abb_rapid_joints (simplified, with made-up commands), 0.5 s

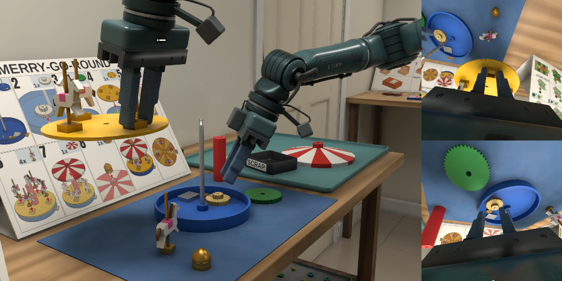R joints 69 32 -89 103 -125 61 -144, 490 -34 58, 35 30 -89, -65 76 0, 32. L joints 110 48 -110 111 88 -74 61, 479 201 198, 25 -1 -97, 2 100 0, 22. Torso joints 400. Base. Camera 56 610 293, 58 -79 -22, -81 -59 -1
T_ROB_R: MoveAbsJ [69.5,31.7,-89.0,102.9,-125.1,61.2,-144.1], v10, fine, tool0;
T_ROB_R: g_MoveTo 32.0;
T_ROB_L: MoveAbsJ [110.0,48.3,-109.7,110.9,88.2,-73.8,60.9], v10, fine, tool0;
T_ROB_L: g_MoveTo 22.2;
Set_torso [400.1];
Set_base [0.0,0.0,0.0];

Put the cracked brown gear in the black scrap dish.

T_ROB_R: MoveAbsJ [72.0,25.1,-88.7,96.1,-120.5,66.0,-144.8], v60, fine, tool0;
T_ROB_L: MoveAbsJ [110.0,48.3,-109.7,111.0,88.0,-73.8,60.9], v10, fine, tool0;
T_ROB_L: g_MoveTo 0.2;
Set_base [-0.3,-0.2,0.0];
